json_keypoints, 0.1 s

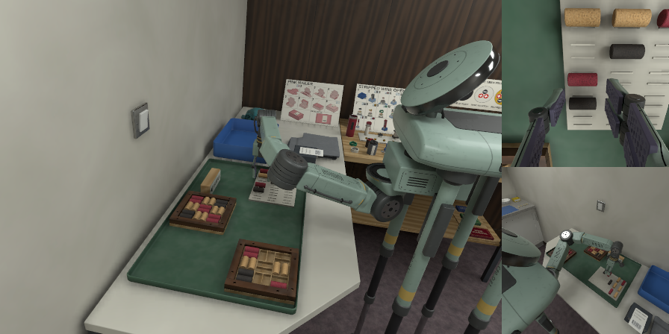R 650 -213 77, -1 1 -100, -100 0 1, 50. Base. Camera 515 989 741, 13 -88 -46, -98 -18 6
{"arm": {"points": [650.9, -213.9, 197.1, 684.9, -213.3, 76.8, 614.5, -213.0, 77.5]}, "base": [0.0, 0.0, 0.000]}

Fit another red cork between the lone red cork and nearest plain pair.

{"arm": {"points": [652.7, -221.5, 196.3, 687.7, -221.6, 76.2, 617.2, -221.3, 76.3]}, "base": [0.0, 0.1, 0.000]}
